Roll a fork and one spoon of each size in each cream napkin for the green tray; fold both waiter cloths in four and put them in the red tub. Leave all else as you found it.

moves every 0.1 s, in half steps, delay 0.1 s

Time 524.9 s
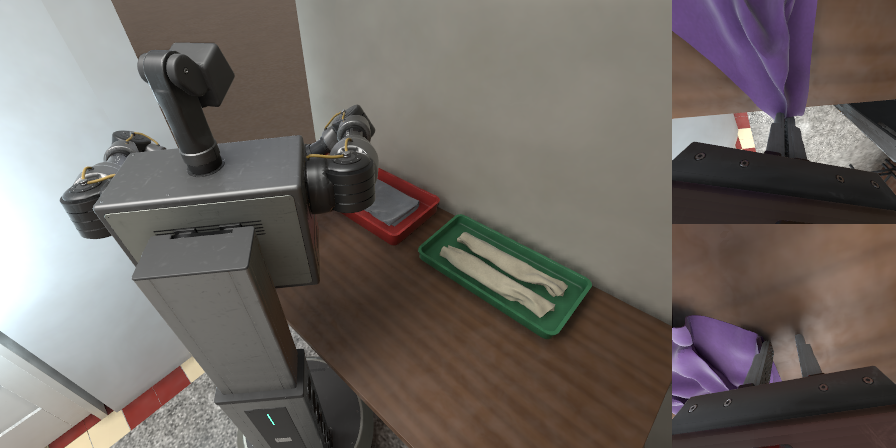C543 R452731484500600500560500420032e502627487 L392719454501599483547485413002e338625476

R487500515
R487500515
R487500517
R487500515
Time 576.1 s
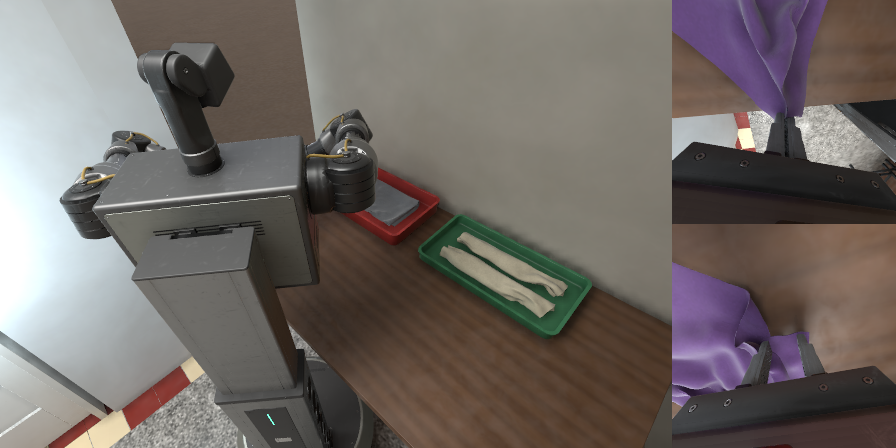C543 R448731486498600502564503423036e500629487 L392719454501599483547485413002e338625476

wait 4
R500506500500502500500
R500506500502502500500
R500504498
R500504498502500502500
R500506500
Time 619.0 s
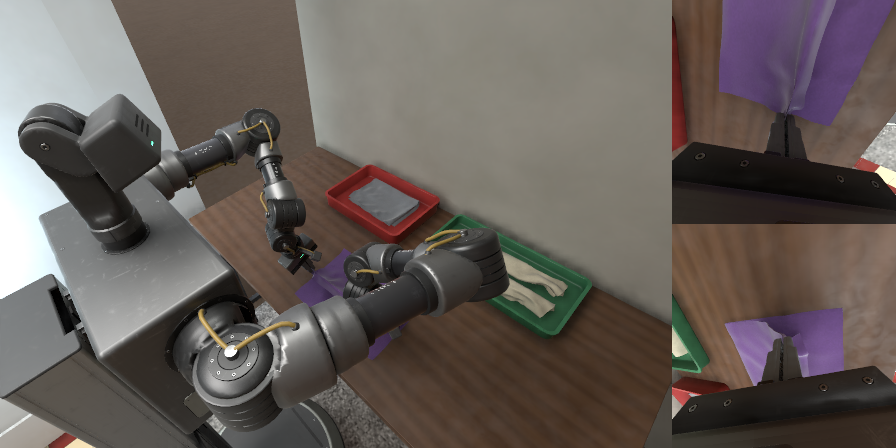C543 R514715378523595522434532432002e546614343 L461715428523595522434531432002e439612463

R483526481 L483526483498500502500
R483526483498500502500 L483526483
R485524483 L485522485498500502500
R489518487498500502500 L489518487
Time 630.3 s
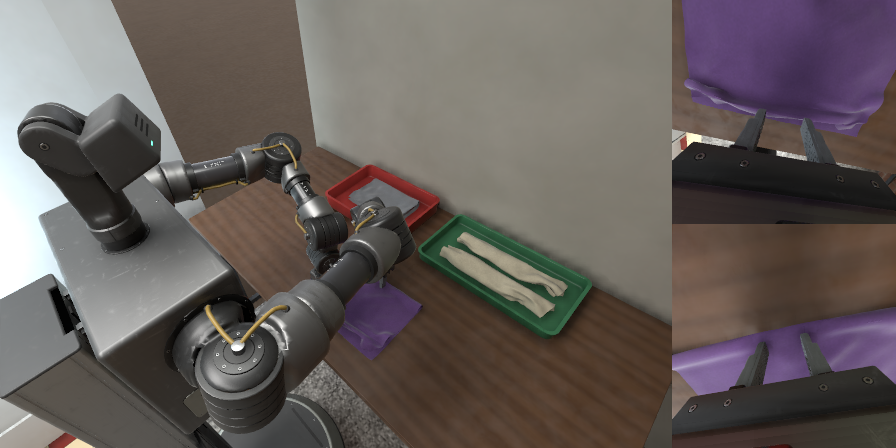C543 R512731426500600500571500430045e514627374 L481716396503600502571500430050e454620442

R500506500498500500500
hold
hold
hold
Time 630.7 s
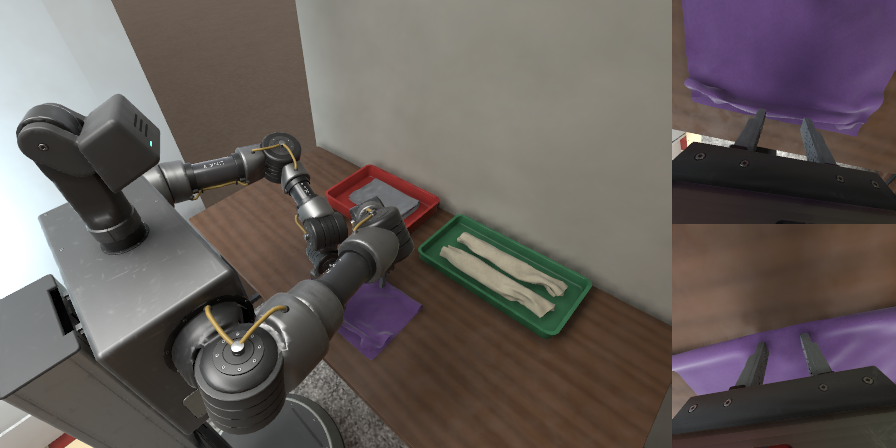C543 R512731426500600500571500430045e513628375 L481716395503600502571500430050e454620442

R500506498500500500490
R500506498500500500490
R500506498500500500496
R500506498500500500503
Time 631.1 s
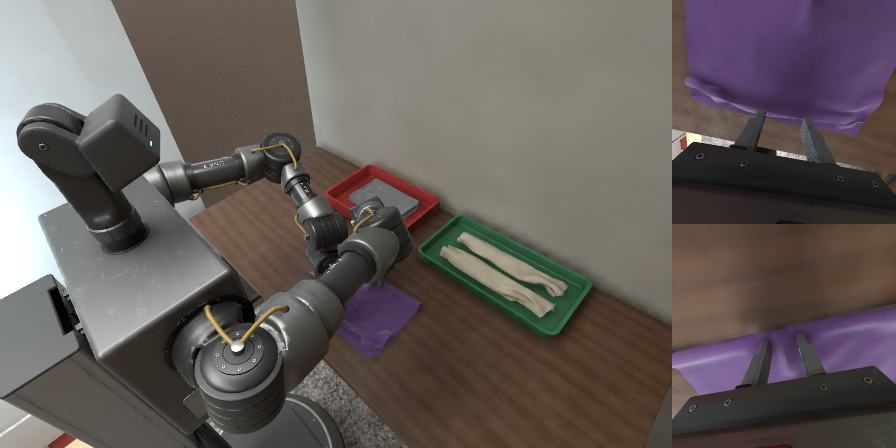C543 R512731426500600500571500430036e514628375 L481716395503600502571500430050e454620442

hold
hold
R500506500500500500494
hold
hold
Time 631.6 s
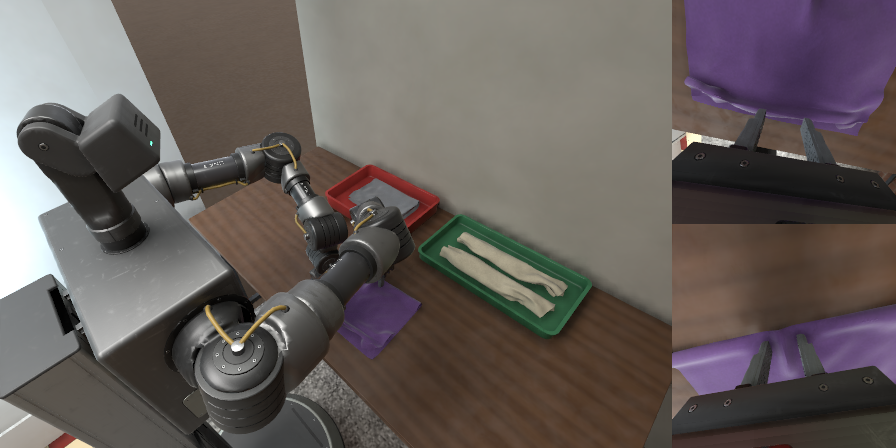C543 R512731426500600500571500430036e514627375 L481716395503600502571500430050e454620442

R500506498500500500490
hold
R502506498498500500509
hold
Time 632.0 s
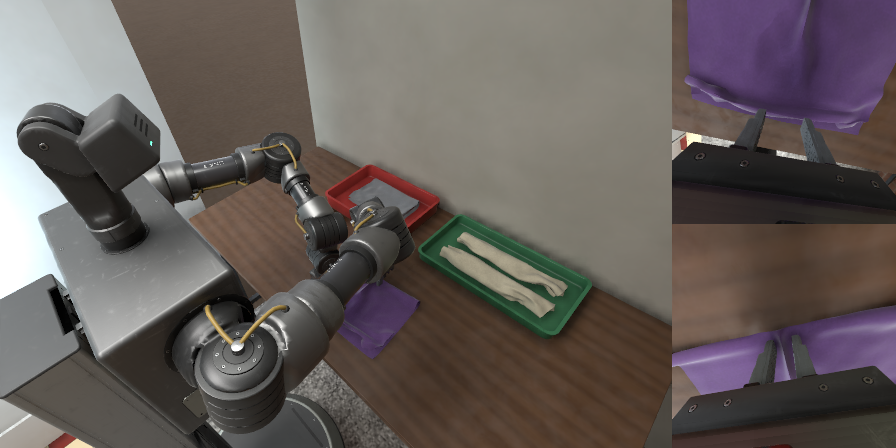C543 R512731426500600500571500430023e514627375 L481716396503600502571499430050e454620442

hold
R500506498500500500500
hold
R500508498500500500490
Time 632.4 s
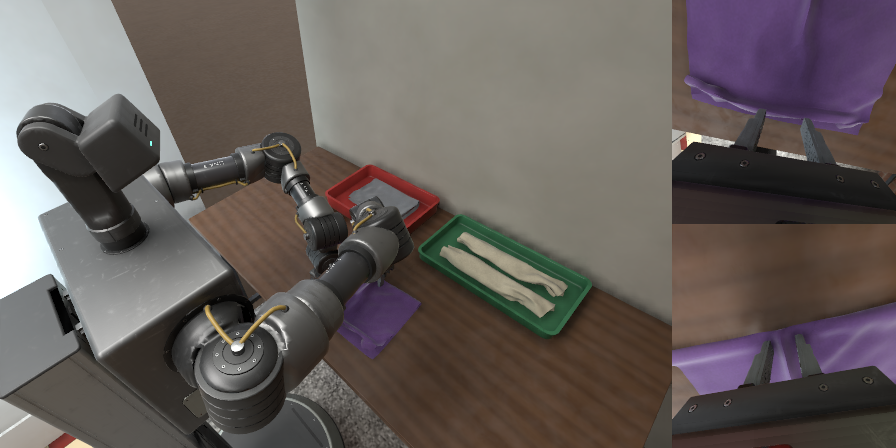C543 R512731426500600500571500430031e514628375 L481716395503600502571499430050e454620442

R500508498500500500490
R500506498500500500490
R500506498500500500503
hold
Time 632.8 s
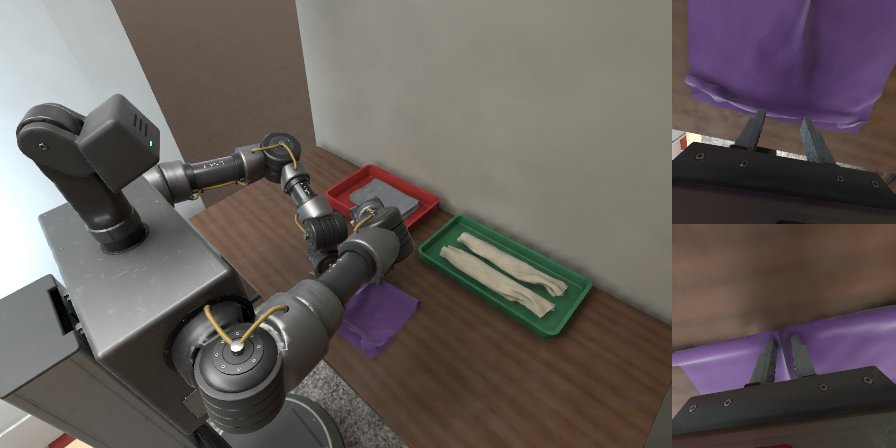C543 R512731426500600500571500430022e514627375 L481716395503600502571499430050e454620442

hold
R500506498498500500490
R500508498498500500490
R500506498500500500490
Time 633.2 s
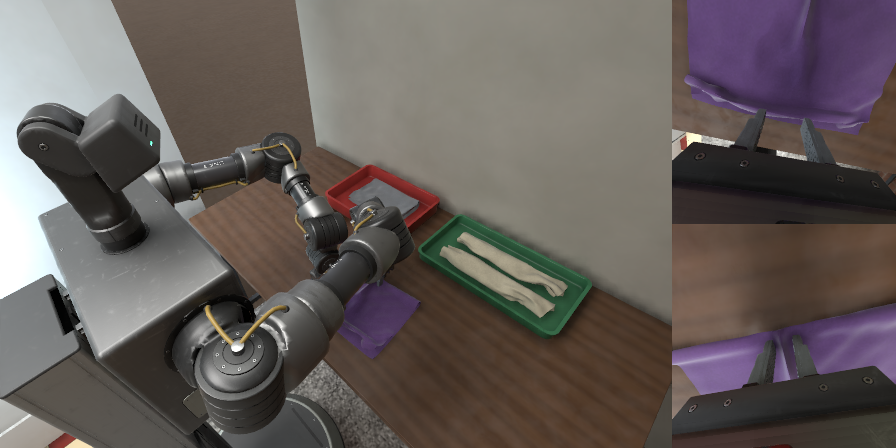C543 R512731426500600500571500430024e514627375 L481716395503600502571500430050e454620442

hold
hold
hold
R502508498498500500496
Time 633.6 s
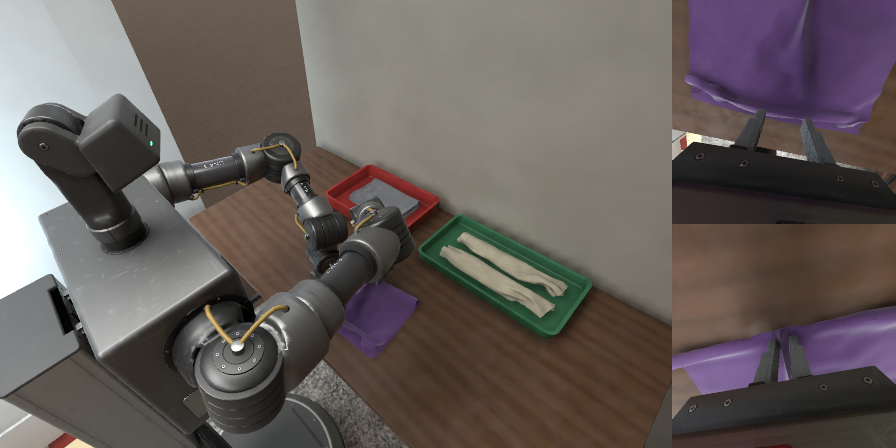C543 R512731426500600500571500430015e514627375 L481716396503600502571500430050e454620442

hold
R500506498
hold
hold
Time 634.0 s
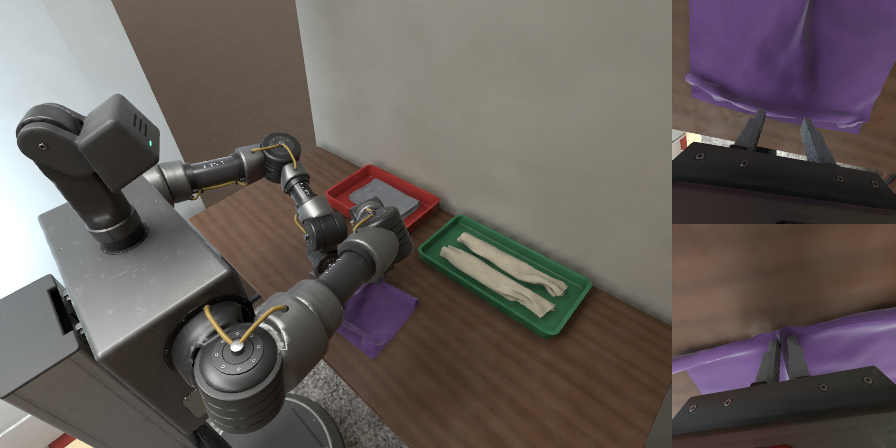C543 R512731426500600500571500430012e514628375 L481716395503600502571499430050e454620442

hold
R502508498500500500494
R502506498500500500494
hold
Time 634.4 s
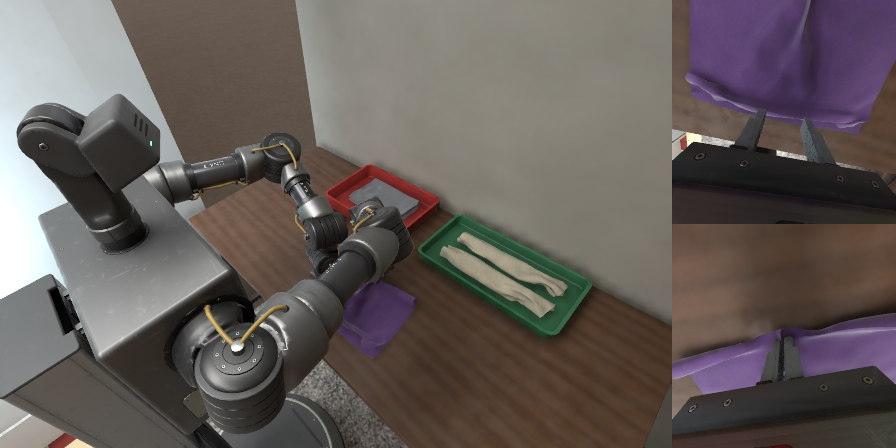C543 R512731426500600500572500430004e514628375 L481716395503600502571499430050e454620442

hold
R502508498
hold
R502506498
hold
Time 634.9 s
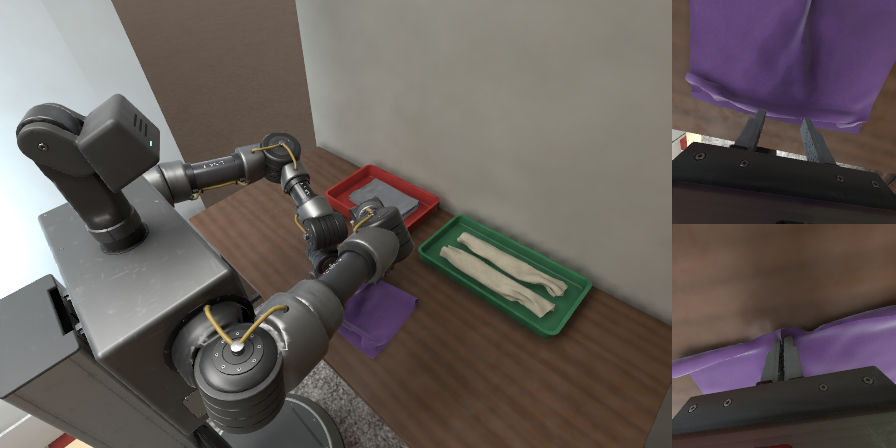C543 R512731426500600500572500430004e514628375 L481716395503600502571499430050e454620442

hold
hold
hold
hold
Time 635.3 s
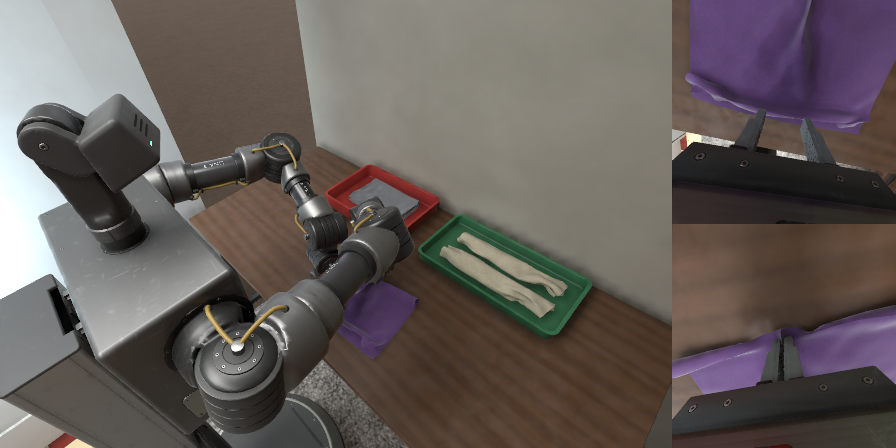C543 R512731426500600500572500430004e514628375 L481716396503600502571499430050e454620442

R502508498
hold
hold
R502506498
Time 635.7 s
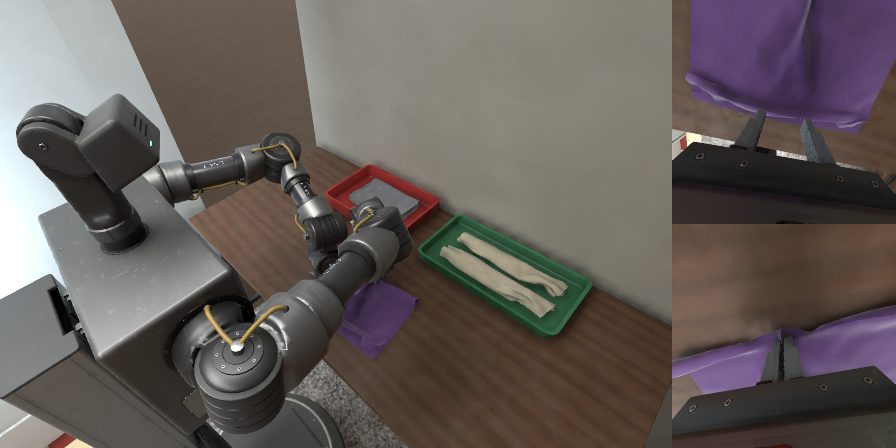C543 R512731426500600500572500430004e514628375 L481716395503600502571499430050e454620442

hold
hold
hold
R502508498
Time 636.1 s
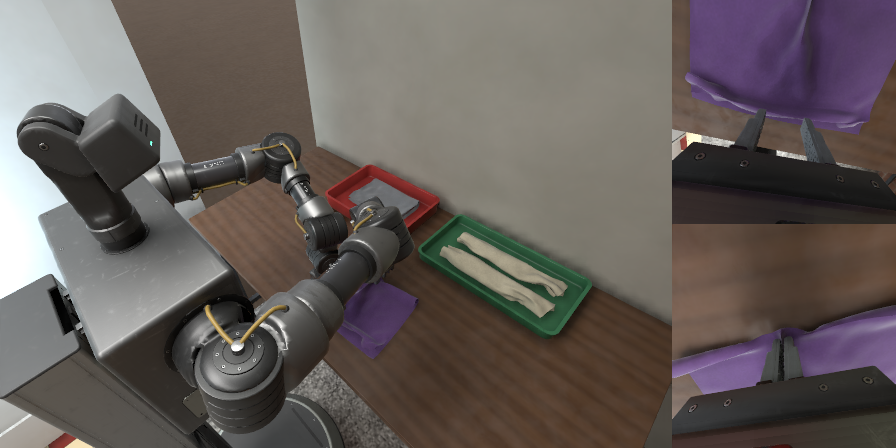C543 R512731426500600500572500430004e514628375 L481716396503600502571499430050e454620442

hold
R502506498
hold
hold
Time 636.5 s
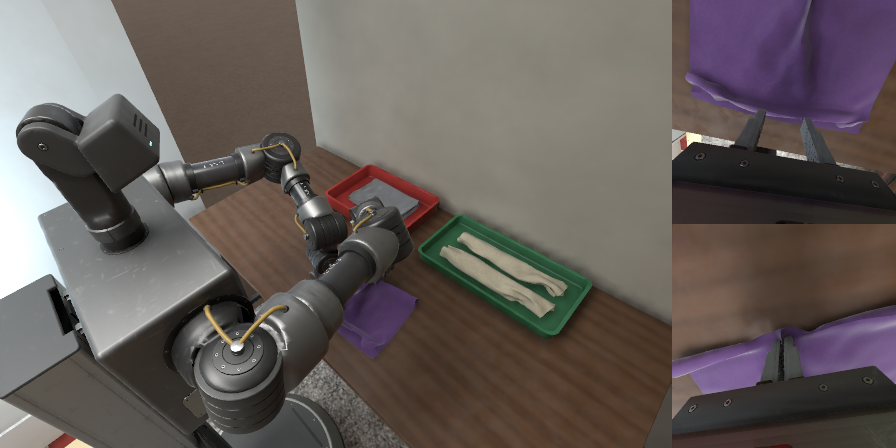C543 R512731426500600500572500430004e514628375 L481716395503600502571499430050e454620442

hold
R502508498
hold
R502506498
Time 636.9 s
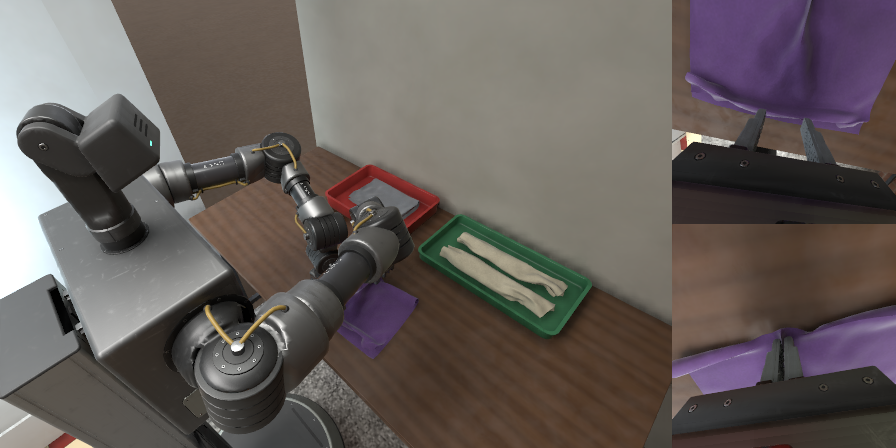C543 R512731426500600500572500430004e514628375 L481716395503600502571499430050e454620442

hold
hold
hold
R502508498
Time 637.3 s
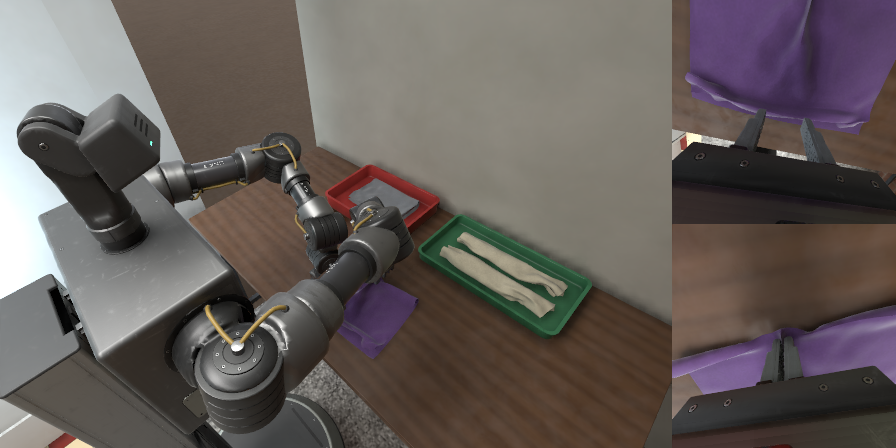C543 R512731426500600500572500430004e514628375 L481716396503600502571499430050e454620442

hold
R502506498
hold
hold
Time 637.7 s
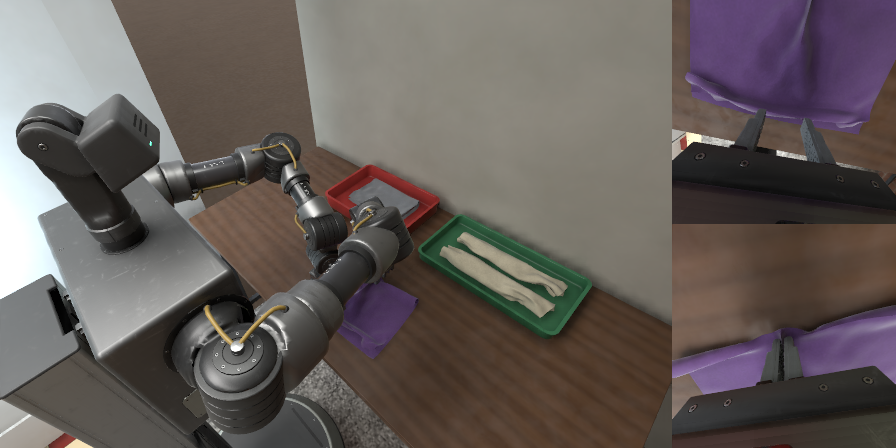C543 R512731426500600500572500430004e514628375 L481716395503600502571499430050e454620442

hold
R502508498
hold
R502506498
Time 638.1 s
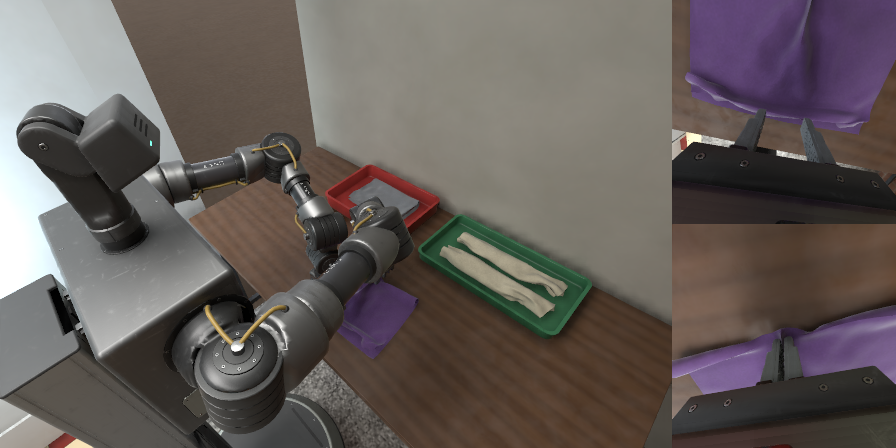C543 R512731426500600500572500430004e514628375 L481716395503600502571499430050e454620442

hold
hold
hold
R502508498
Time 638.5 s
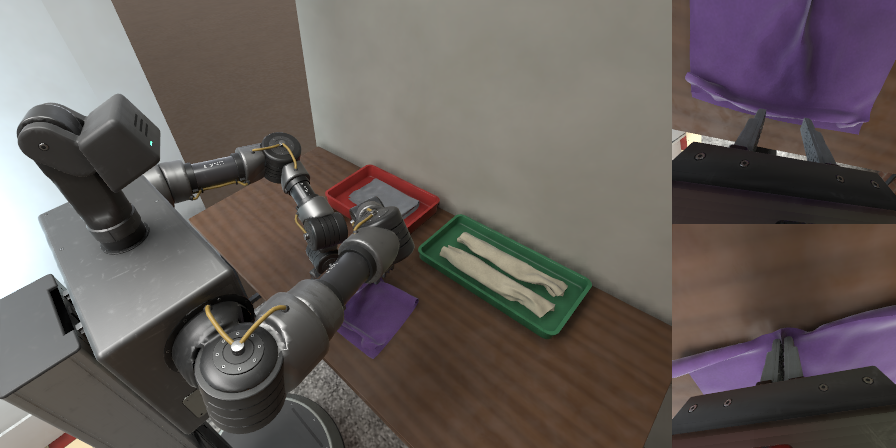C543 R512731426500600500572500430004e514628375 L481716396503600502571499430050e454620442

hold
R502506498
hold
hold
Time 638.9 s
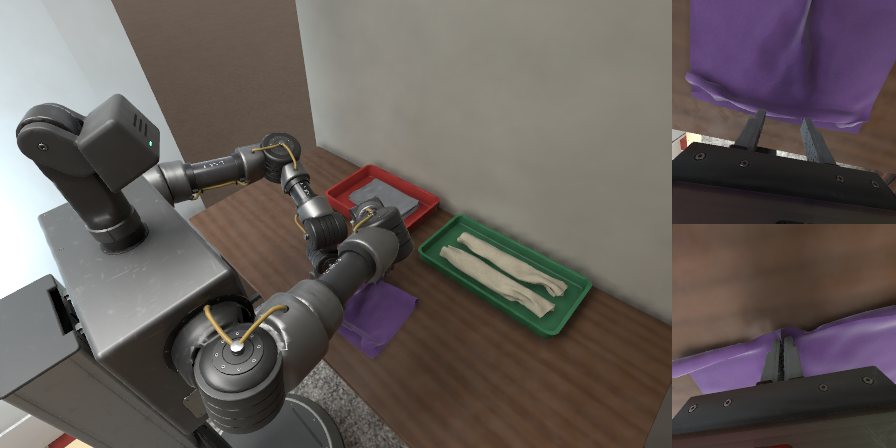C543 R512731426500600500572500430004e514628375 L481716395503600502571499430050e454620442

hold
R502508498
hold
R502506498
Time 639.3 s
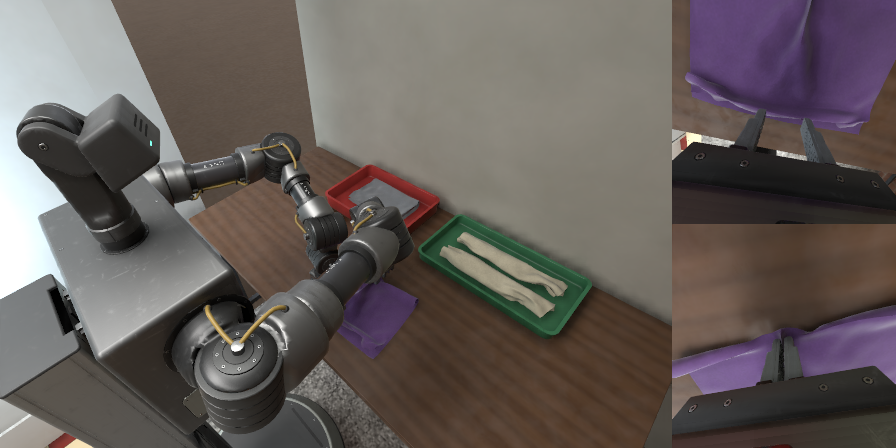C543 R512731426500600500572500430004e514628375 L481716395503600502571499430050e454620442

hold
hold
hold
hold
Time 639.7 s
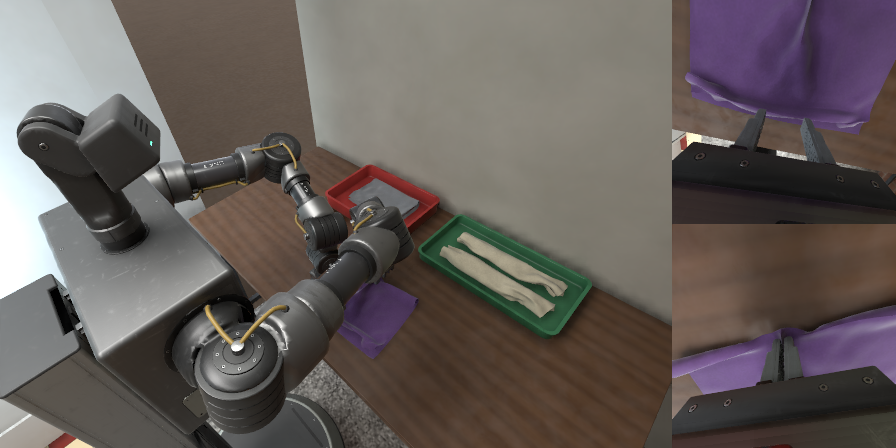C543 R512731426500600500572500430004e514628375 L481716396503600502571499430050e454620442

hold
R502508498
hold
hold
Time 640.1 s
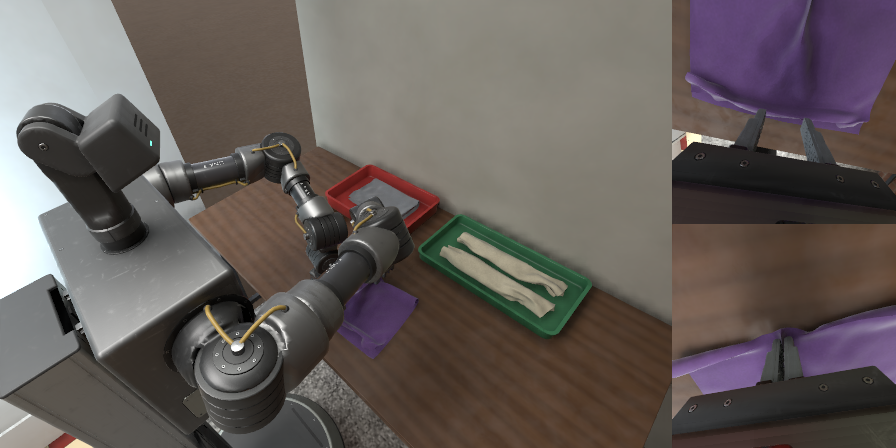C543 R512731426500600500572500430004e514628375 L481716395503600502571499430050e454620442

hold
R502506498
hold
hold
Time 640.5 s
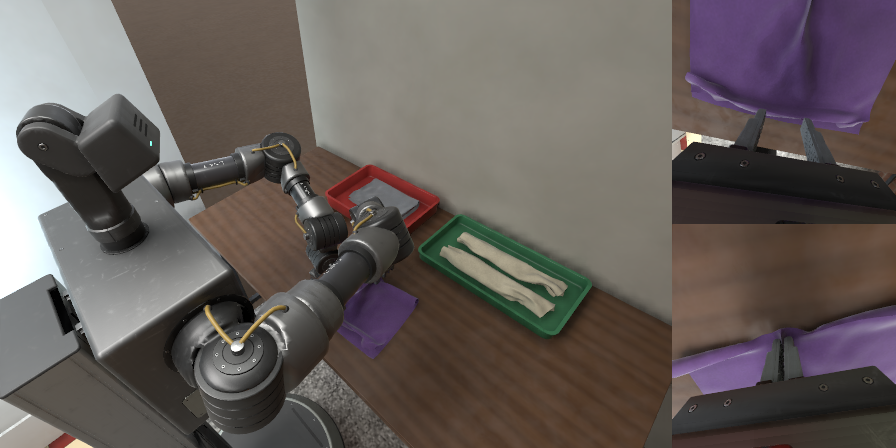C543 R512731426500600500572500430004e514628375 L481716395503600502571499430050e454620442

hold
R502508498
hold
R502506498
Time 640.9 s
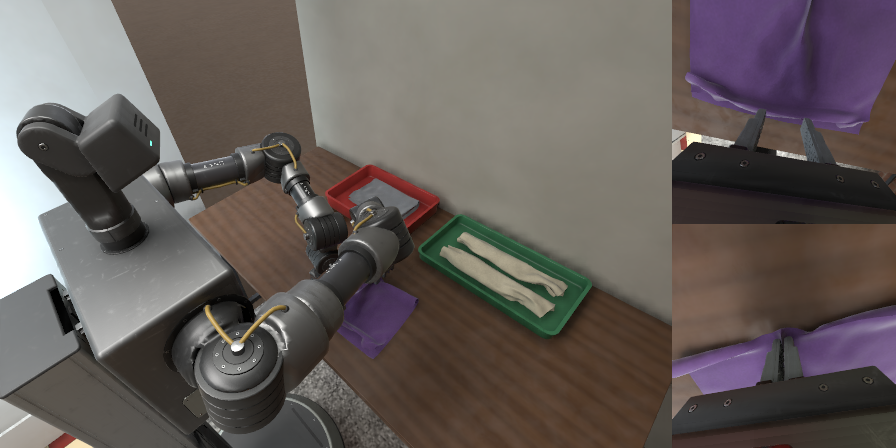C543 R512731426500600500572500430004e514628375 L481716395503600502571499430050e454620442

hold
hold
hold
R502508498
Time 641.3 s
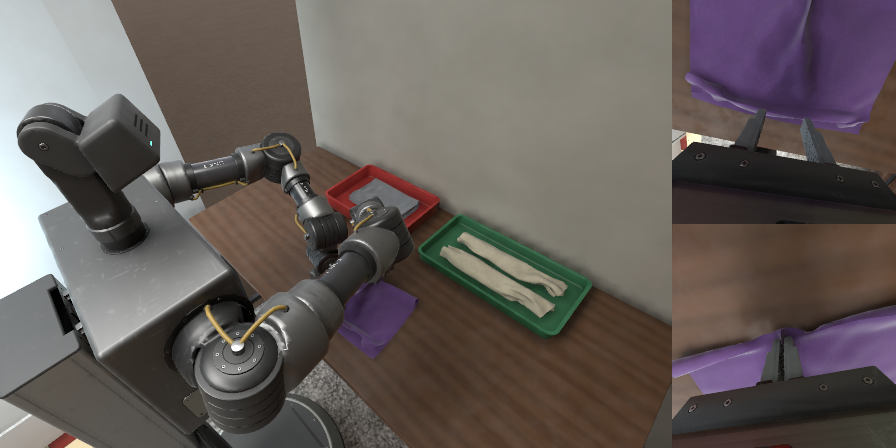C543 R512731426500600500572500430004e514628375 L481716396503600502571499430050e454620442

hold
R502506498
hold
hold
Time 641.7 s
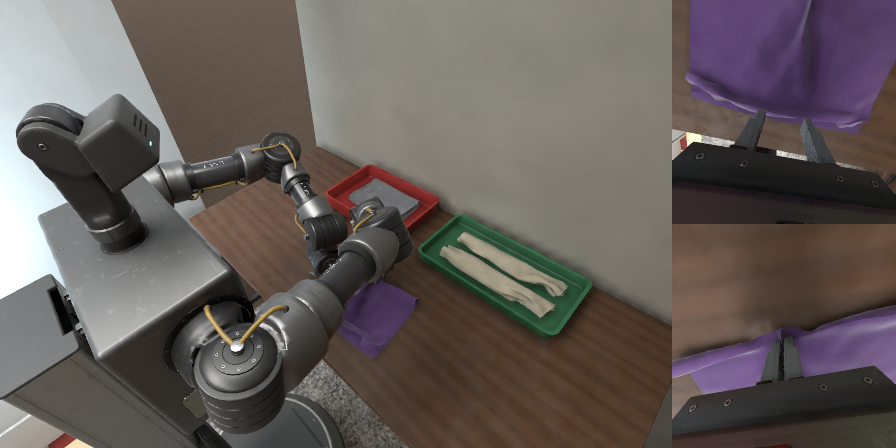C543 R512731426500600500572500430004e514628375 L481716395503600502571499430050e454620442

hold
R502508498
hold
R502506498
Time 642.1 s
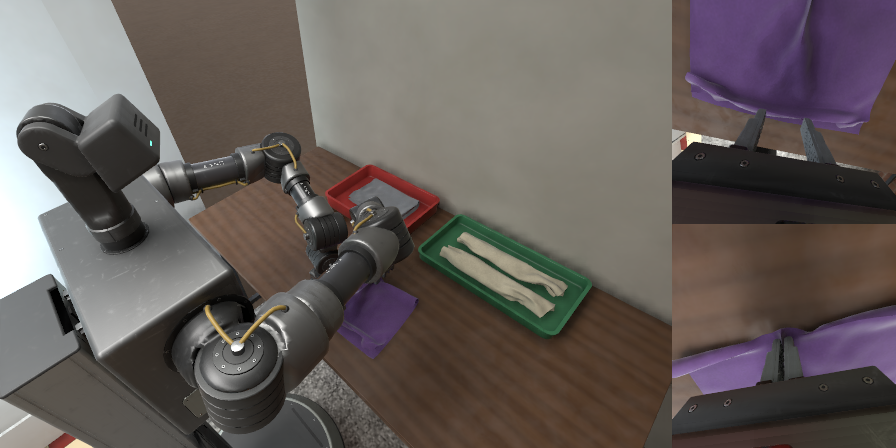C543 R512731426500600500572500430004e514628375 L481716395503600502571499430050e454620442

hold
hold
hold
R502508498
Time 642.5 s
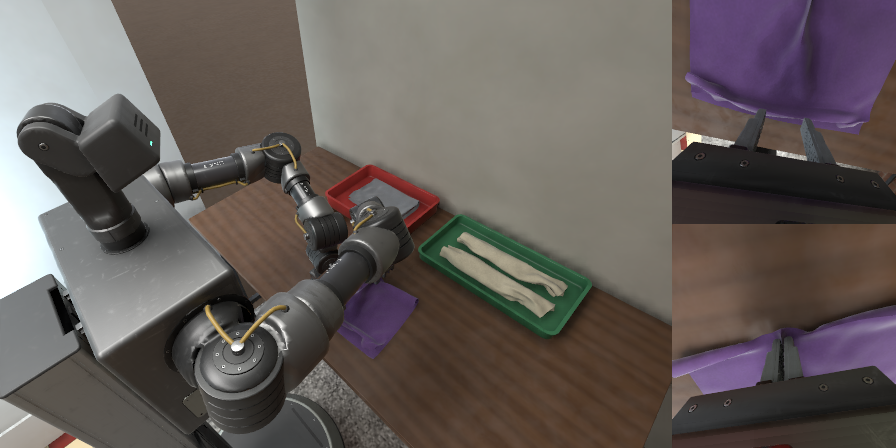C543 R512731426500600500572500430004e514628375 L481716396503600502571499430050e454620442

hold
R502506498
hold
hold
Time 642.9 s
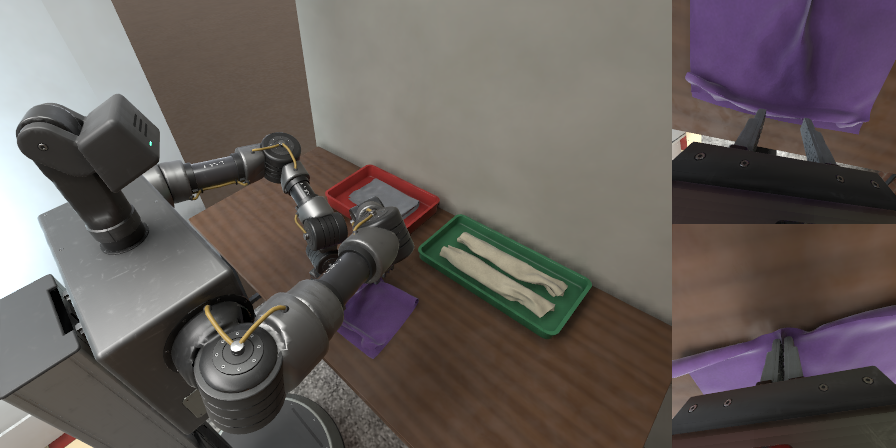C543 R512731426500600500572500430004e514628375 L481716395503600502571499430050e454620442

hold
R502508498
hold
R502506498
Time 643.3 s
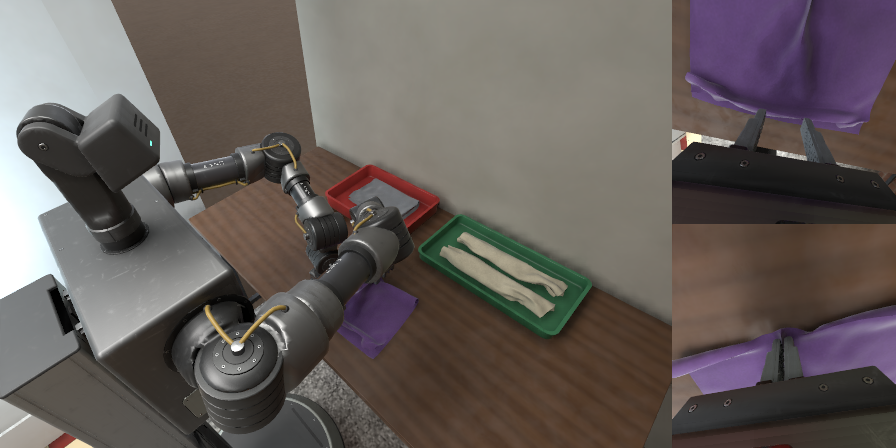C543 R512731426500600500572500430004e514628375 L481716395503600502571499430050e454620442

hold
hold
hold
R502508498
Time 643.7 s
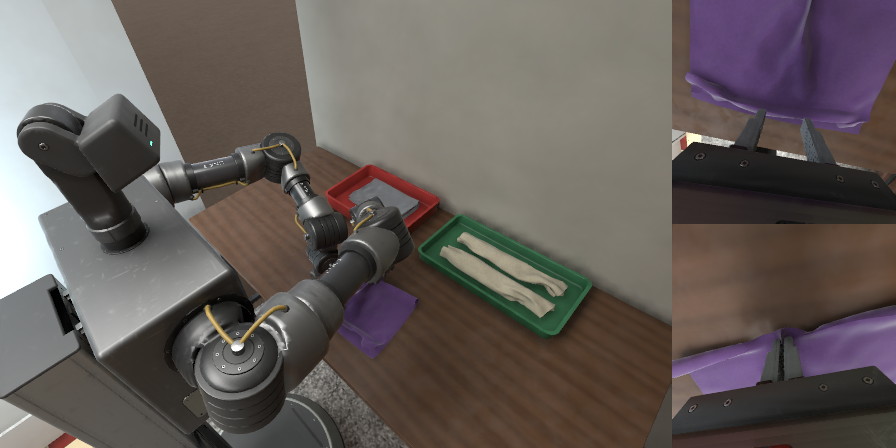C543 R512731426500600500572500430004e514628375 L481716396503600502571499430050e454620442

hold
R502506498
hold
hold
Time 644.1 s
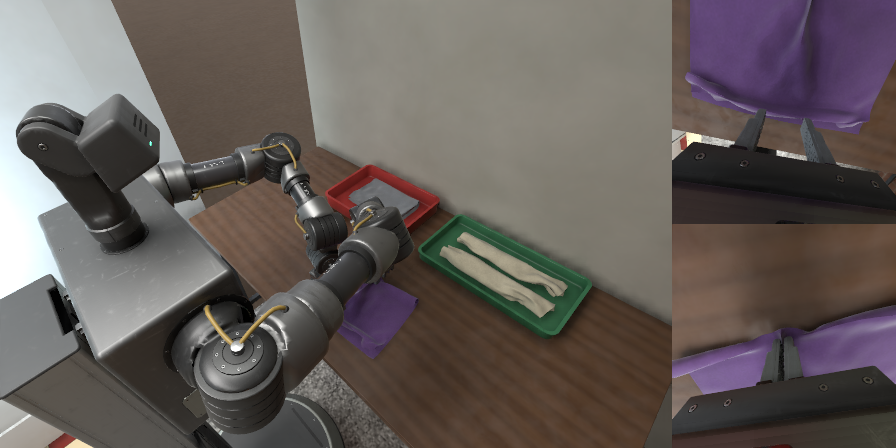C543 R512731426500600500572500430004e514628375 L481716395503600502571499430050e454620442

hold
R502508498
hold
R502506498
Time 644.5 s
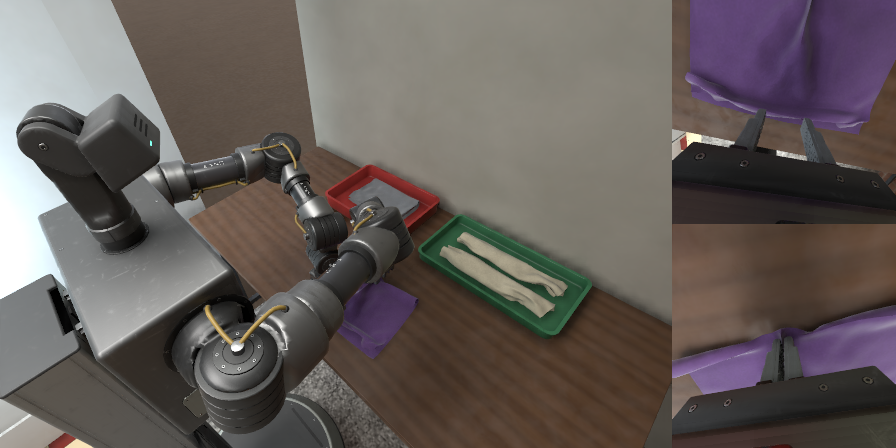C543 R512731426500600500572500430004e514628375 L481716395503600502571499430050e454620442

hold
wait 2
R502508498
hold
R502506498
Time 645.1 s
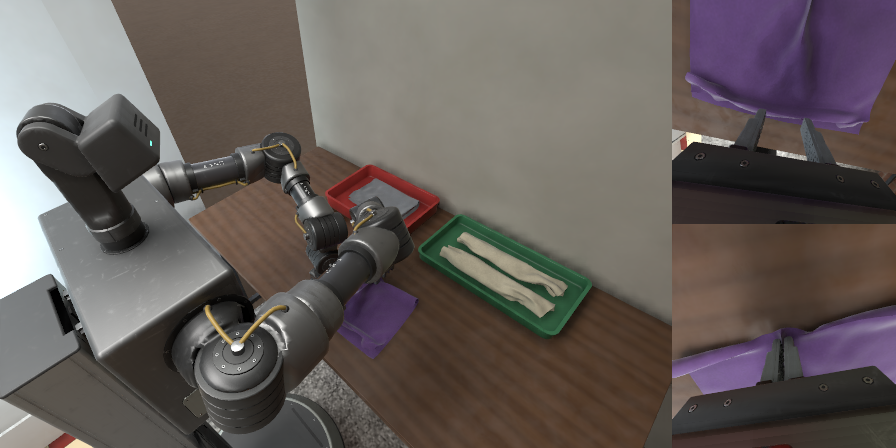C543 R512731426500600500572500430004e514628375 L481716395503600502571499430050e454620442

hold
hold
R502506498500502500504
hold
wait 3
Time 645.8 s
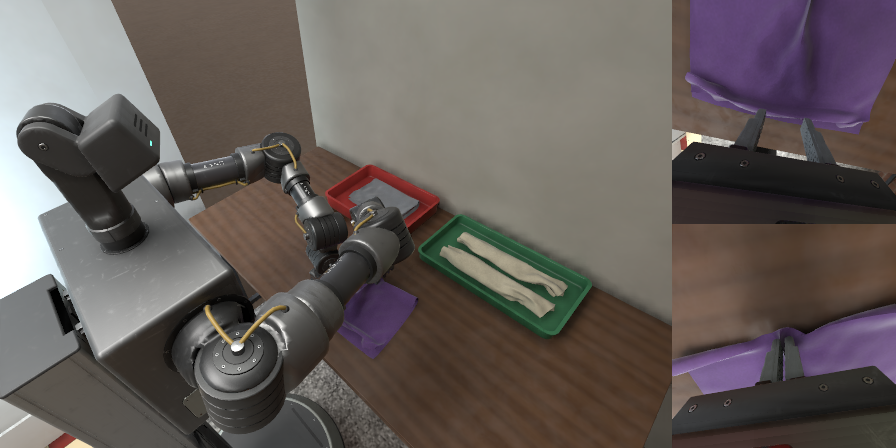C543 R512731426500600500571500430005e514628375 L481716395503600502571499430050e454620442

hold
R500506498498500500495
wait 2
R502508498500500500500
hold
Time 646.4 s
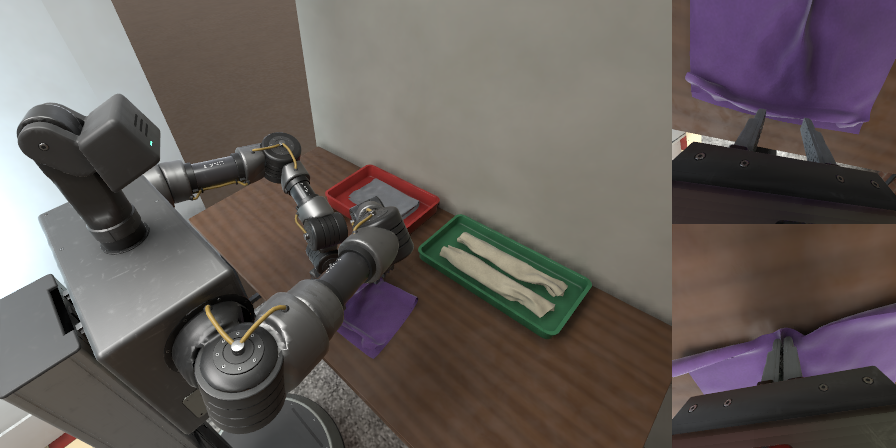C543 R512731426500600500571500430002e513628375 L481716396503600502571499430050e454620442

hold
R502504498 L502502502
R502500498 L504506504
R502492498 L506510504500500502500
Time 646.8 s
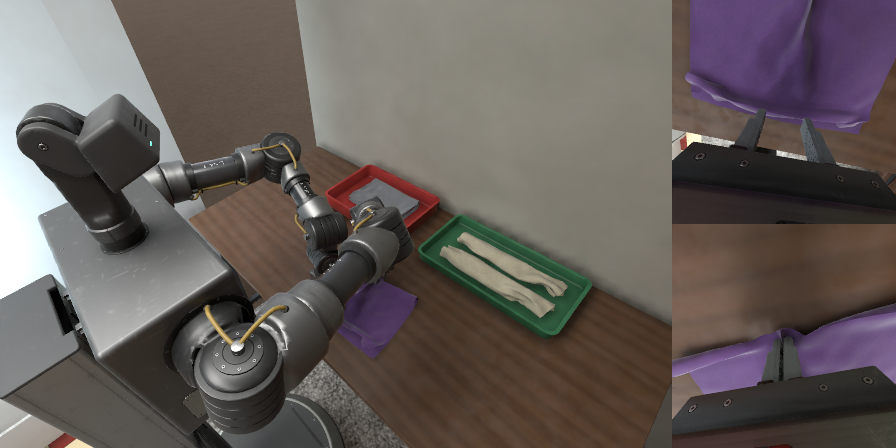C543 R512731426500600500571500430002e514628375 L481716396503600502571499430050e454620442

R500484498 L506514506
R500476498 L508516505498500502500
R500472498 L508518505
R500474498 L508516505
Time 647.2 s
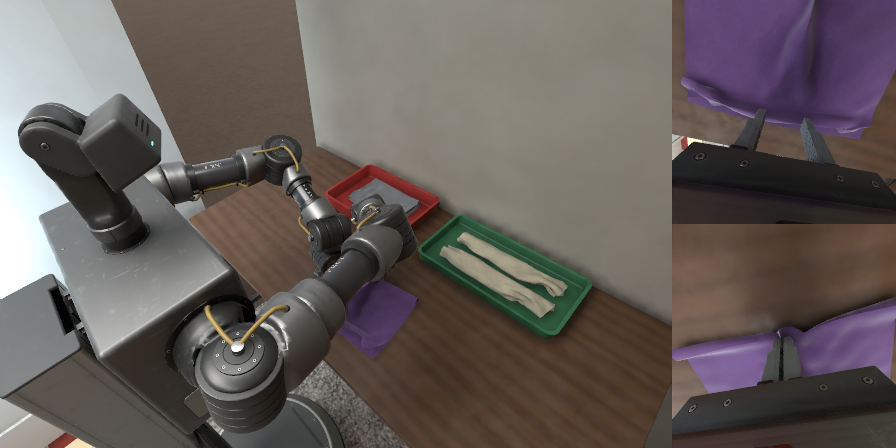C543 R512728426500600500571500430002e515626374 L482718397502600502571500429050e454621442

R500476500 L508516505
R500482500 L506512504
R500488500 L504508502500498502500
R500494498 L502504500
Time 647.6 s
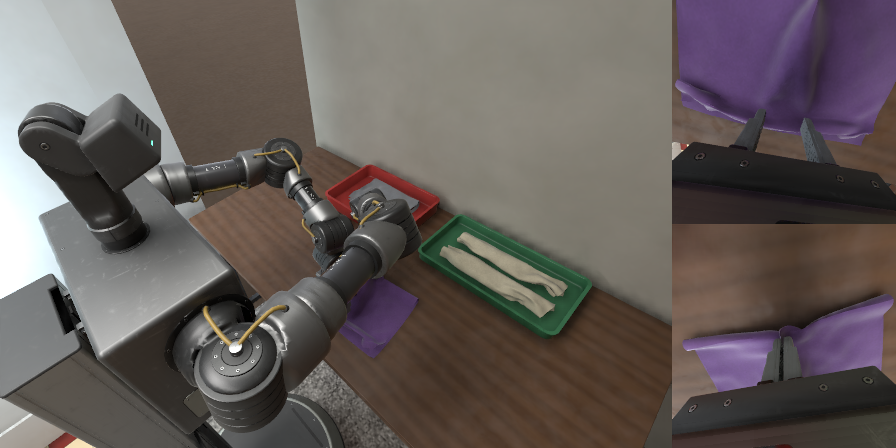C543 R512724426500600500571500430002e517622374 L484721398502600501571500430050e454623442

hold
hold
hold
L500504500500500500503
L500510500500502500504
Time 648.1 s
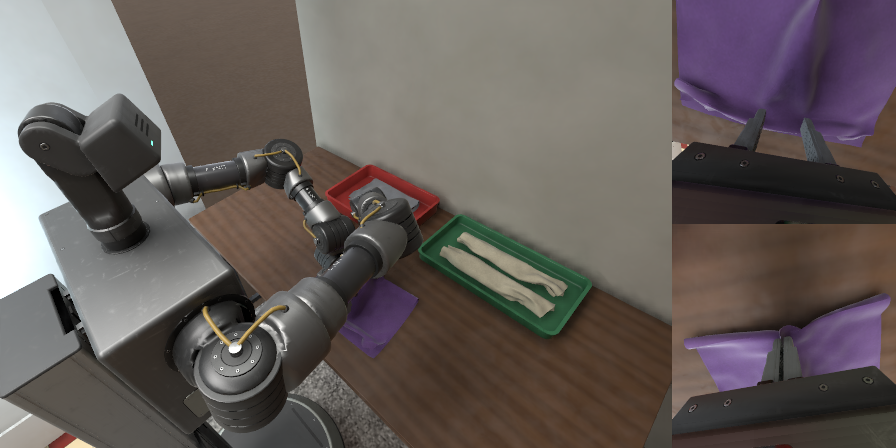C543 R512724426500600500571500430002e517622374 L484722398501600501572501430050e454624441

L502518500
L502524500498500498500
L502528500498500498500
L502528502
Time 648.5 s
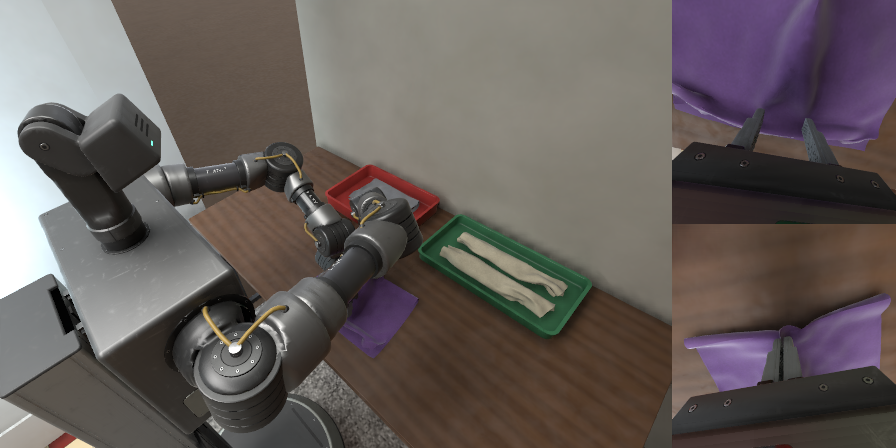C543 R512724426500600500571500430002e517622374 L484725398501600501571500430054e454626441

L500526500
L500520500
L502514500500500500500
L500508500
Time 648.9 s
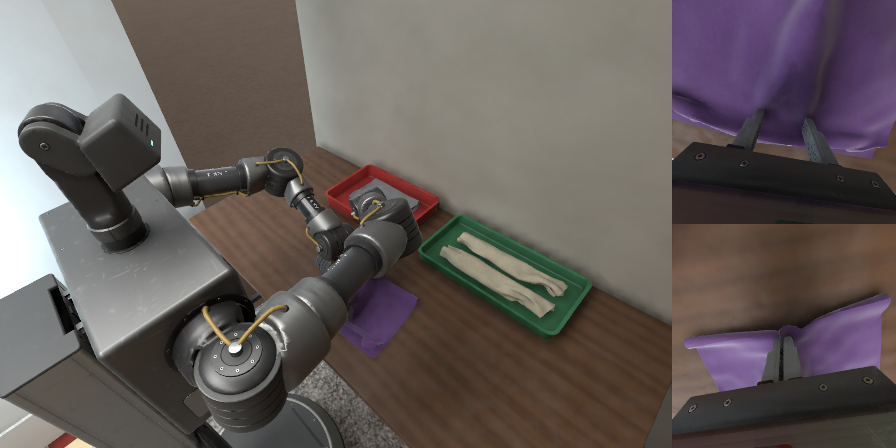C543 R512724426500600500571500430002e517622374 L485730398501600500571499429054e454629440

L500504500
L500502500
hold
hold
hold
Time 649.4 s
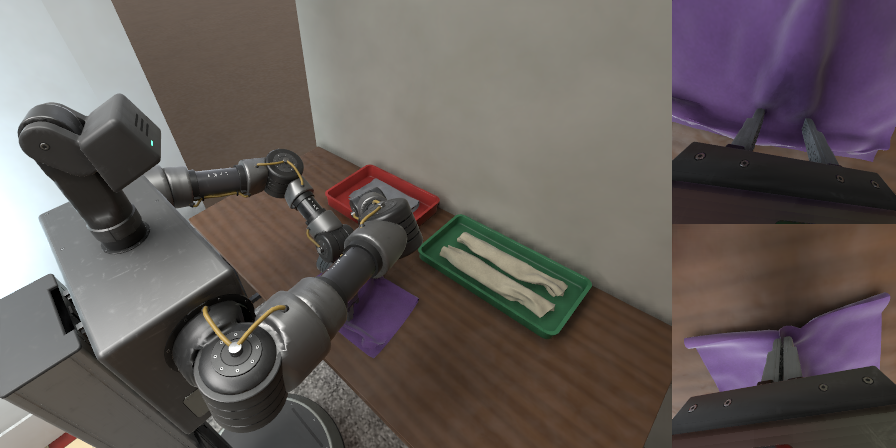C543 R512724426500600500571500430002e517622374 L485731398501600500571500429054e454630440

hold
L498502500
L498504500
L500506500
L500506500
L500508500
